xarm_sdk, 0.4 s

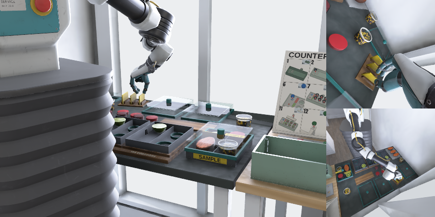R 381 -670 68, 24 -25 -94, 84 53 7, 15, tips 15 32 125, 24 62 125, 6 61 125, -10 40 66, -21 39 60. Base. Camera -825 289 439, 71 -64 -28, -67 -74 -2
arm.set_servo_cartesian([380.8, -670.1, 67.7, 175.6, 19.8, 120.7])
arm.set_gripper_position(130)
arm.move_thumb(15.5, 31.8, 124.6)
arm.move_index(23.6, 61.6, 125.3)
arm.move_middle(6.3, 61.4, 125.2)
arm.move_ring(-9.6, 40.1, 65.9)
arm.move_little(-21.4, 39.5, 59.5)
base.move(0.0, 0.0, 0.0)

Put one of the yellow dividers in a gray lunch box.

arm.set_servo_cartesian([381.2, -670.0, 45.4, 175.6, 19.8, 120.6])
arm.set_gripper_position(127)
arm.move_thumb(15.3, 31.3, 124.6)
arm.move_index(23.6, 61.6, 125.2)
arm.move_middle(6.3, 61.7, 125.2)
arm.move_ring(-9.7, 39.9, 65.2)
arm.move_little(-21.0, 39.5, 58.7)
base.move(0.0, -0.1, 0.0)
